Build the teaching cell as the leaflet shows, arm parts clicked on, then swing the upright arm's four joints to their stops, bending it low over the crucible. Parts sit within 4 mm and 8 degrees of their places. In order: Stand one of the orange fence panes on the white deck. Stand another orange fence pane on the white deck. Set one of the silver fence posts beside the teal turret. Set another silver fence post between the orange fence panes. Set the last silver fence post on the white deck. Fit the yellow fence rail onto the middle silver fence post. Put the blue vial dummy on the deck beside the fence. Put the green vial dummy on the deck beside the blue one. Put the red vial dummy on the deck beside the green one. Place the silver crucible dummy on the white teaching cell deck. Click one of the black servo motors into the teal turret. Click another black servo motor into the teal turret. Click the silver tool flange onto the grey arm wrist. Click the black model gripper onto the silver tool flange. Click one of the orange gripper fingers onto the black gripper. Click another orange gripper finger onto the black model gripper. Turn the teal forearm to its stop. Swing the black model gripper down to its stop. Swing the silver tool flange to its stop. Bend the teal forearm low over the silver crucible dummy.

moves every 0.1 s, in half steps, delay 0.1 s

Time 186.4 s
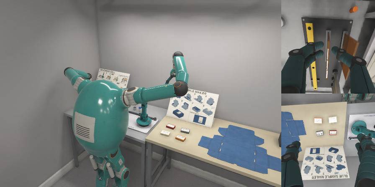C523 R570632586499600500413500550126t500425646i512574647m488574647e564606519 L368722741498600501550500587015t500515646i512483647m488483647e346632677

Lt500494500i500505500m500505500
L500502500t500494500i500506500m500506500
Lt500494500i500506500m500506500
Li500506500m500506500
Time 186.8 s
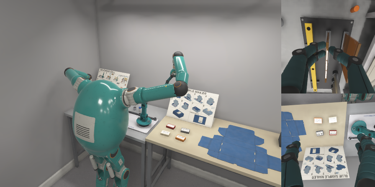C523 R570632586499600500413500550126t500425646i512574647m488574647e564606519 L368723741498600501550500587003t500509646i512489647m488489647e346633677

Lt500495497i500504498m500504498
Lt500487493i500510495m500510495
L500498500t500479487i500516492m500515492
L500480500t500477486i500517491m500517491e500484500
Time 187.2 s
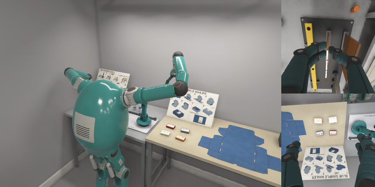C523 R570632586499600500413500550126t500425646i512574647m488574647e564606519 L368723741498600501550500587000t500508645i512490647m488490647e346633677

L503458500i500517492m500517492
L512442494t500478488
L527436488
L548436477498500499500
